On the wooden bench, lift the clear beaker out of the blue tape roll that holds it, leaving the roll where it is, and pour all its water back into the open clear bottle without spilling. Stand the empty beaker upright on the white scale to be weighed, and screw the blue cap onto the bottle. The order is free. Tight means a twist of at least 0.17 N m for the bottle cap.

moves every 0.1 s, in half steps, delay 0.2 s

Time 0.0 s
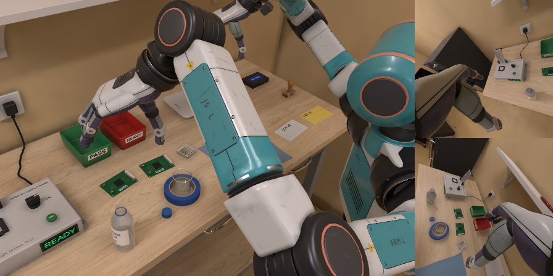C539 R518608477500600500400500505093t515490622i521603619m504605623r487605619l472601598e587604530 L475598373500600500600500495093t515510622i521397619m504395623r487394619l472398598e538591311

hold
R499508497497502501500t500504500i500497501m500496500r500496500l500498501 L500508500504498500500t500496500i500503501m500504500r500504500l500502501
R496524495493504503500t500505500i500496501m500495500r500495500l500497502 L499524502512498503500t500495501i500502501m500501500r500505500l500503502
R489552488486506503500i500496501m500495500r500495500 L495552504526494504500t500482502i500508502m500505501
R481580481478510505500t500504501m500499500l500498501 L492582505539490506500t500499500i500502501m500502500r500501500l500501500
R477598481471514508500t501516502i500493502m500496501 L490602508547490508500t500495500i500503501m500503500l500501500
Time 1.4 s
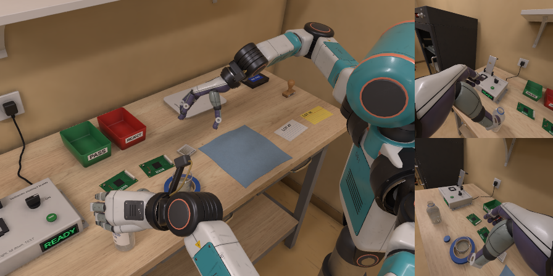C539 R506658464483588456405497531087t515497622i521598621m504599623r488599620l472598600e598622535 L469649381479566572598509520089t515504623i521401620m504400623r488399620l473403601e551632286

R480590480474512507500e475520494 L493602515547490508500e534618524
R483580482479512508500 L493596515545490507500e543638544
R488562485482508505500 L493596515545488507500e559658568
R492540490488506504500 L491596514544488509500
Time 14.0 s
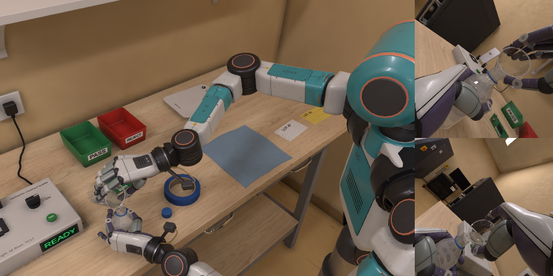C539 R455671406436576485438438452051t515512623i521578623m504578623r487574620l473574607e539634496 L456694411461502592592500539011t516470619i521437622m504451621r487443619l472400599e566697334

R501498498502500504500
hold
R503498499503500502500 Ll500501501
R503498499502500504500
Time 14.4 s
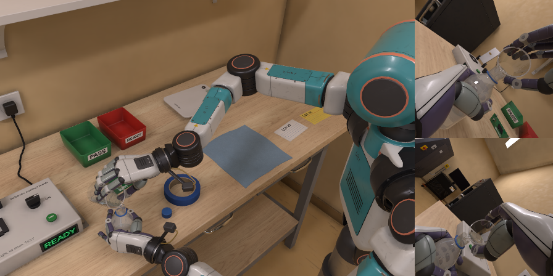C539 R455671406434574486439437451051t515512623i521578623m504578623r487574620l473574607e540635496 L456694411461502592592500539011t516470619i520437622m505451620r487444619l472401600e566697334

R501498498502500504500t501531490i499483498r501496500
R502498501502500504500
R503498499502500504500 Ll500501501
R503498499502500504500
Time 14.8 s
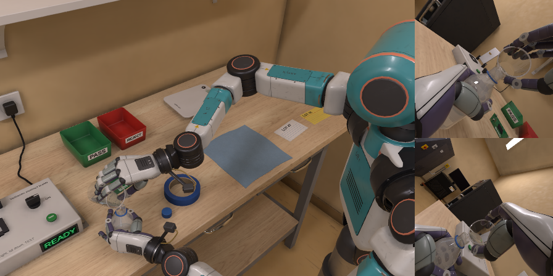C539 R455671406433573488441437450051t515512623i521578623m504578623r488574620l473574607e540635496 L456694411461502592592500539011t516470619i520437622m505451620r487444619l472402600e566697334

Ri500481498r501494499
R501498498502500504500
Ll500501501
R503500499502500504500
